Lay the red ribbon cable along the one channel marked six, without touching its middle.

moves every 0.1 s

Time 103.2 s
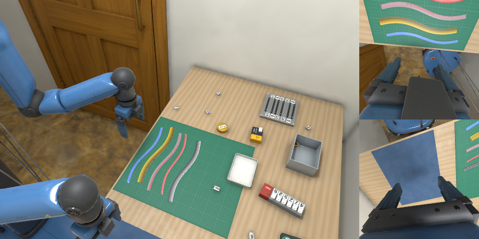C548 R456681311500600500549500587094e378640313 L462693415500600500451500413094e385655409

hold
B501504502
B503514509
B505528517
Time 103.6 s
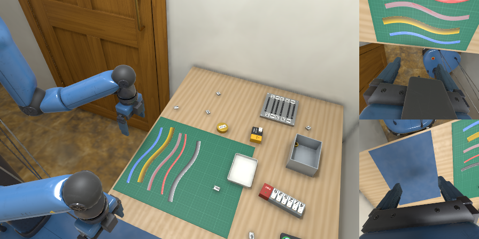C548 R458681313500600500548499588094e381640316 L462693417500600500452501412094e386655411

B507540524
B508549529
B509553532
B509553531
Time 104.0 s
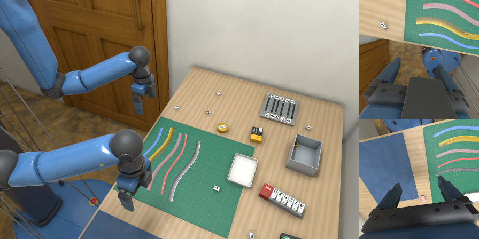C548 R478681345500600500539500592094e398640336 L473694449500600500461500408094e395655431

B508548529
B506540524
B505528517
B503514509
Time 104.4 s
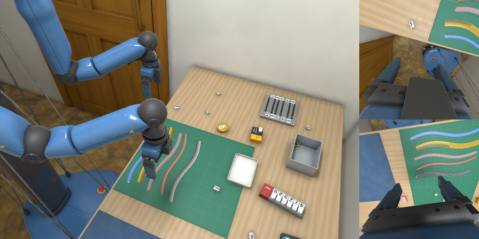C548 R489681367500600499534501594094e411640354 L477694470500600499467499406094e402655450

hold
hold
hold
hold
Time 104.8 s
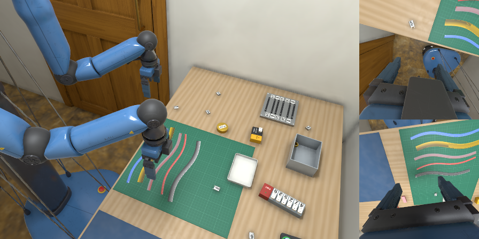C548 R489681366500600500533500594094e412640355 L476693469500600500467500406094e402655450

hold
R501500503500500500490 L501501502500499500490
R500502501500503500500 L503501498500496500500
R499503498500506500480 L505502493500492500480
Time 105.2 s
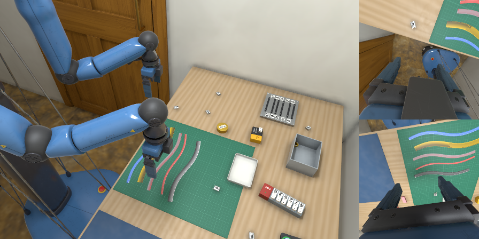C548 R489682367500600500536500593090e412640355 L478694469500600500471500404093e402655451

R499506498500509500500 L508503488500487500500
R500508499500513500481 L511504485500482500477
R500511500500517500500 L515506483500477500500
R501512501500520500490 L519508480500473500490
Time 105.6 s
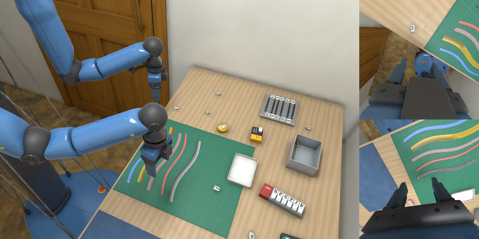C548 R489686366500600500556500583056e412641355 L483696462500600500501500400057e405655451

R500514501500521500500 L520509478499471500500
R500514500500521500490 L519509477499470500490
R500514500500521500500 L519509477500470499500
R500514500500521499490 L519509477500470499490
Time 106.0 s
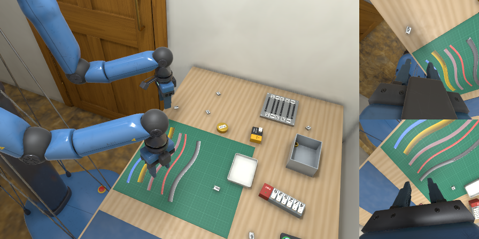C548 R489692367500600500579500561036e411641355 L492701452500600500545500410037e412654450

R500515500500521500500 L519509477500471500500
R500516500500521500490 L519509478500471500490
R501516500500521499500 L520510478499470499500
R500517500500521500500 L519511478499470499500
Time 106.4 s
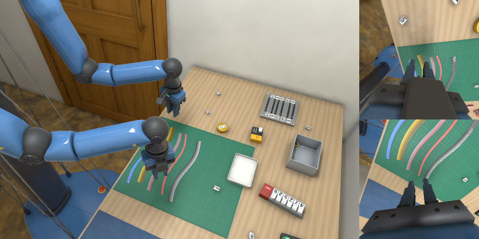C548 R490699367500600500595500532024e410641355 L501705442500600500579500439024e420653448

R500518500500521500500 L519511478500470500500
R500519500500521500500 L519511478500471500500
R500519500500518500500 L517511480500474499500
R500518500500515499500 L514511483499478499500
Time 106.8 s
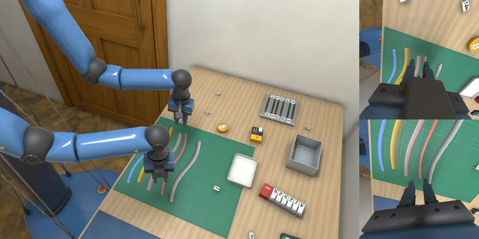C548 R490708367499600500600501503024e411641355 L508711433500600501597500476024e429650445

R500516500500512499500 L511510487499483500500
R499514500500509500500 L508508491500487500500
R500510500500506500500 L505506494500492499500
R499507500500504500500 L502504496500496499500
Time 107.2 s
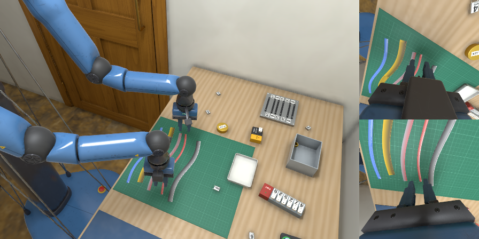C548 R490714367499600500600501491024e412640355 L512714429500600500600500493024e433648444

L501502498500498500500
hold
hold
R500500500
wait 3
L499499500
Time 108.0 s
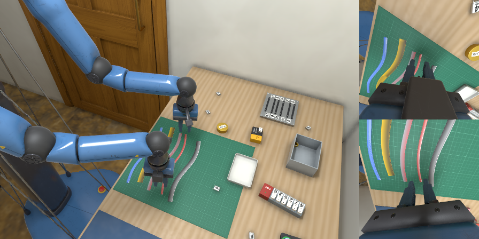C548 R490714367500600500599500490024e412640355 L512714429500600500600500494024e434648443

hold
hold
hold
R500504500500500500493 L501504498500500500490
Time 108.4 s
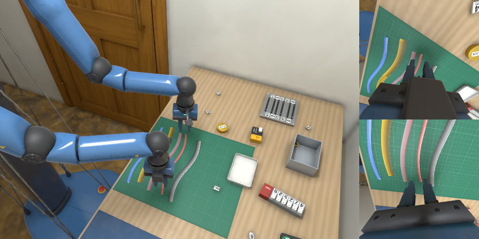C548 R490714367500600500599500490024e412640355 L512714429500600500600500494024e433648443

R500508500 L502509497
R501512500 L502513496
R502515501500501499500 L503515496
R502517501 L502517497500501500500
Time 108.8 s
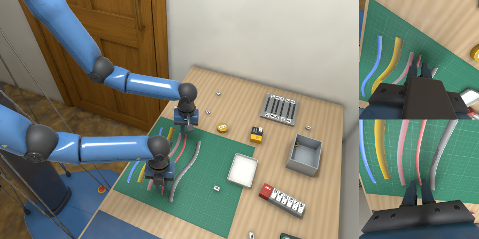C548 R490720367500600500599500489017e414639356 L513721427500600500600500494014e436647443

R500517500 L501517499
R500514500 L500513500
R500509500 L500509500
R500505500 L500506500
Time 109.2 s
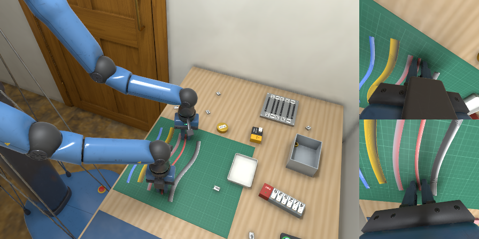C548 R490726367500600500599500489017e416637356 L513726427500600500600500493014e437646442

R499504500 L499504500
hold
R500503500
hold
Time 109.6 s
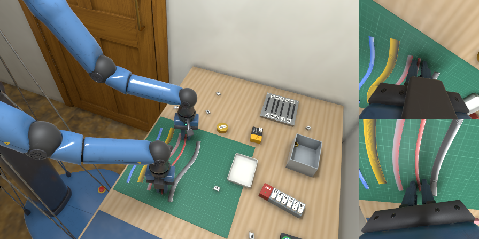C548 R490726367500600500599500489017e417637356 L513726427500600500600500493014e438646442

L499504500500500500500
R500503500500500500483 L499503500500500500486
hold
hold
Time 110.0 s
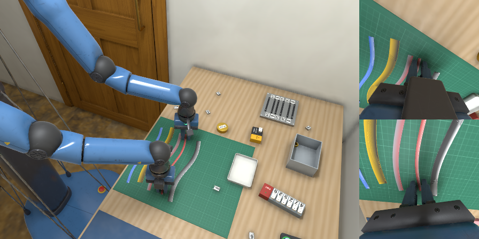C548 R490726367500600500599500489008e417637356 L513726427500600500600500493014e438646442

R500503500500500500500
hold
hold
R500502500
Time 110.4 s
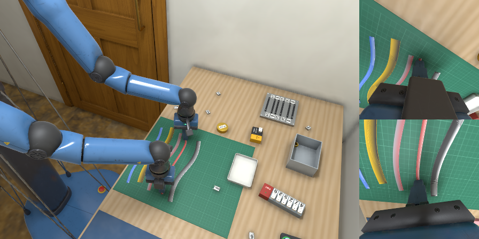C548 R490726367500600500599500489000e417637356 L513726427500600500600500493000e437646442

R500499500 L501499500
R500493500500501500500 L500494500500501500500
R500484499500503500500 L500484499500503500500
R499476498500504500500 L500476499500505500500
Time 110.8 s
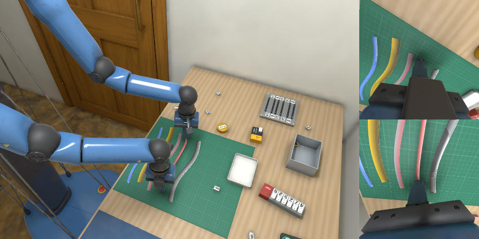C548 R490723367500600500599500487000e415639356 L513723427500600500600500491000e436647442

R500468497500506500500 L500468497500507500500
R500462495500507500500 L501462495500508500500
R501457492500509500500 L503457491500510500500
R501455489500510501500 L505454487500511500500
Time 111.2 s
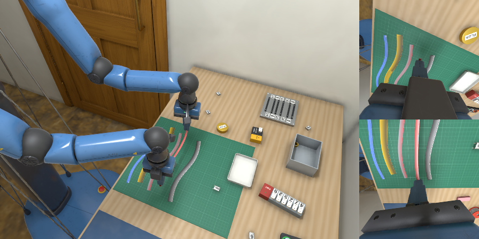C548 R490704364501600500597499475000e411641354 L514704424501600500597499477000e435647442

R503454485500510501500 L507455482500511501500
R503455480500509500500 L509456478500511501500
R503459475500509500500 L510459473500510500500
R503463472500508501500 L511462469500508500500
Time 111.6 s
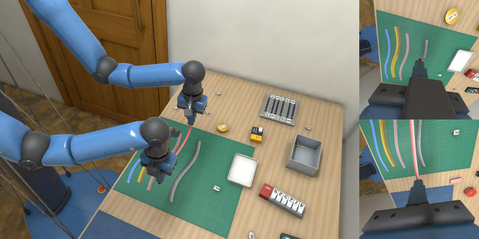C548 R492685354501600500592499461000e412641351 L518685413501600500592499462000e441644437

R505468469500507501500 L513468465500508501500
R505473467500507501500 L514473462500507501500
R504480468499506500500 L514480464500505500500
R503486472499504500500 L512486469500504500500
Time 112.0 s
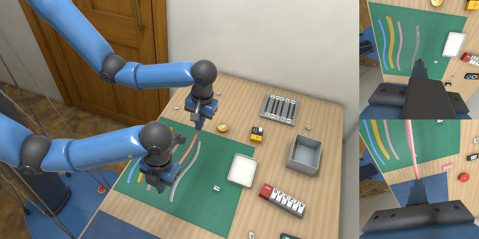C548 R493675341500600500588500453000e416638346 L524675398500600500588500453000e451636429

R502491480500502500500 L508491478500503500500
R501495488500502500500 L504494486
R500498495 L502497494
hold
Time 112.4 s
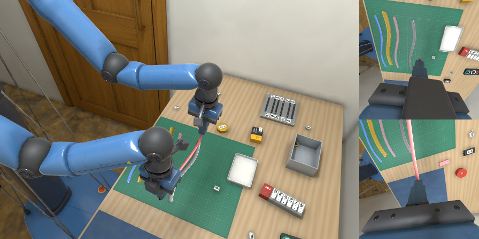C548 R494673336500600500587500451000e418637343 L526673392500600500588500452000e455631424

hold
hold
R500500500 L499500500500501500500
B502502500
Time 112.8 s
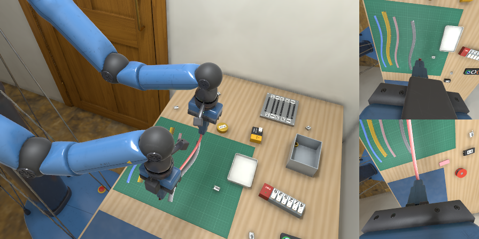C548 R494673336500600500587500451000e418637343 L526673392500600500587500451000e455632425

B505507501
B509513502
B513518503
B516523504
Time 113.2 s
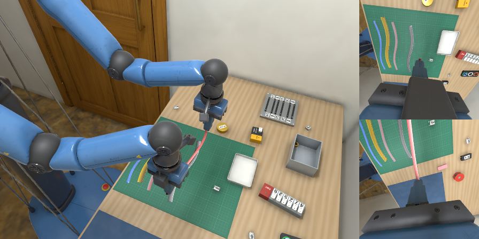C548 R500673341500600500587500451000e423637347 L531672398500600500587500451000e460632428

B519528505
B522532506
B525535506
B527539506
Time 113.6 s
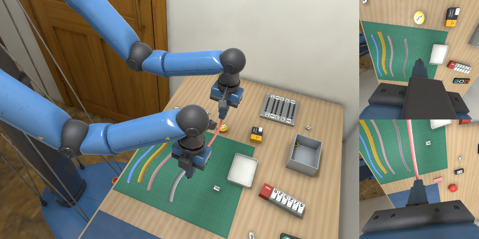C548 R516673354500600500588500453000e437637358 L546673411500600500588500453000e473632440

B529542507
B530544508
B531545508
B532546507
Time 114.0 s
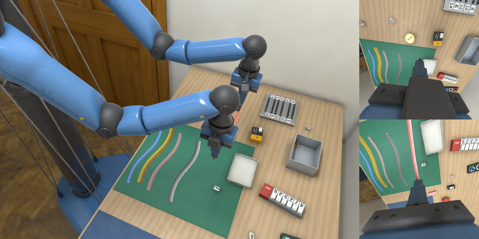C548 R537673372500600500589500455000e457637373 L565673430500600500589500455000e490632456

B532546507
B532546508
B531545508
L500500500 B530543507
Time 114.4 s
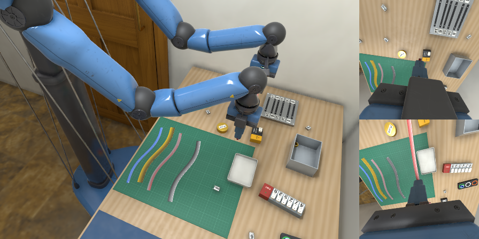C548 R555673388500600500590500457000e478637390 L582673446500600500590500457000e509632474

B528541507
B527538507
B524535506
B521531505
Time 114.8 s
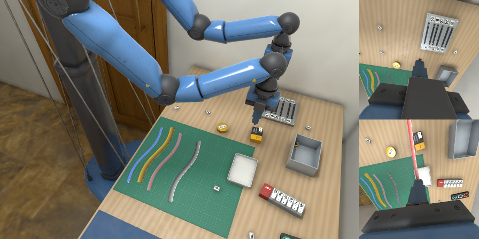C548 R574673406500600500591500459000e495637404 L600673465500600500591500459000e525632489

B518526504
B516521504
B512517503
B508512502
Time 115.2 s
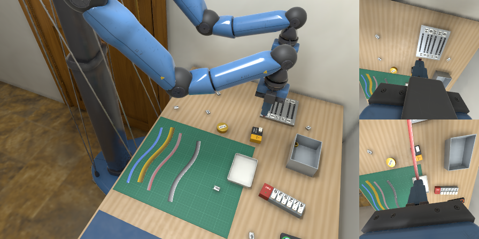C548 R583673414500600500592500460000e505637413 L608673474500600500592500460000e534632498

B504507501
hold
hold
hold
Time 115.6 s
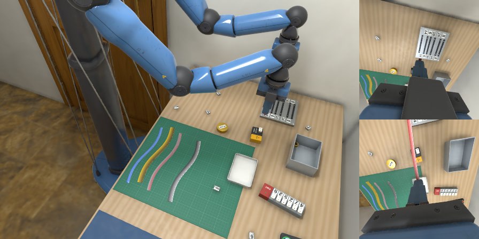C548 R583673415500600500592500460000e506637414 L609673475500600500592500460000e535632499

hold
hold
hold
hold
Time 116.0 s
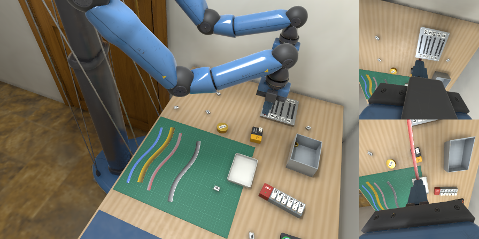C548 R583673415500600500592500460000e506637414 L609673475500600500592500460000e535632499

hold
hold
hold
R500503500e500503500 L500503500e500503500
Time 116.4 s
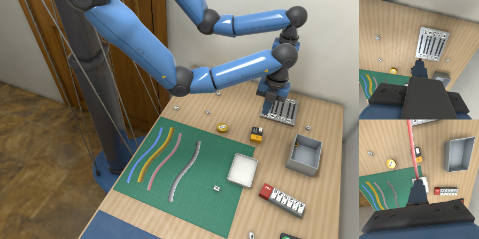C548 R583673415500600500592500460000e506637414 L609673474500600500592500460000e535632499

R500509500e500509500 L500509500e500509500
R500515500e500515500 L500515500e500515500
R500520500e500519500 L500520500e500519500
R500525500e499521500 L500525500e499521500
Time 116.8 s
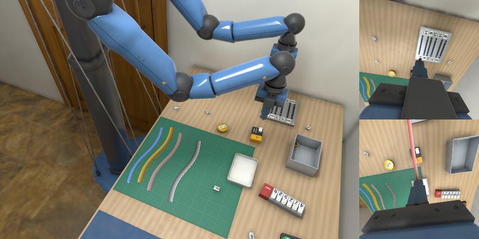C548 R583681415500600500592500460000e506643414 L609681474500600500592500460000e535637499

R499525500e499521500 L500525500e499521500
R500521500e499520500 L500521500e500520500
R500517500e500520500 L500517500e500520500
R500519500e500521500 L499519500e500521500
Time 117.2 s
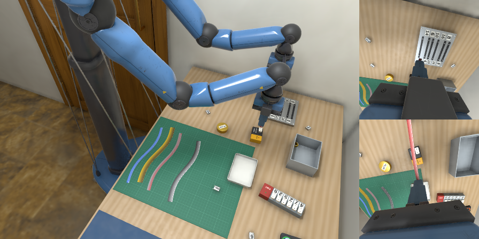C548 R583690415500600500592500460000e506652414 L609690474500600500592500460000e535646499

R500521500e500521500 L499521500e500521500
R500521500e500521500 L500521500e500521500
R500519500e500521500 L500519500e500521500
R499519500e500521500 L500519500e500521500
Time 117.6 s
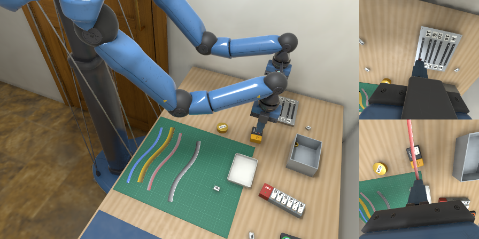C548 R583698415500600500592500460000e506661414 L609699474500600500592500460000e535656499

R499519500e500521500 L500519500e500520500
R500521500e500520500 L500520500e500520500
R500520500e500520500 L500520500e500520500
R500516500e501520500 L500517500e500520500
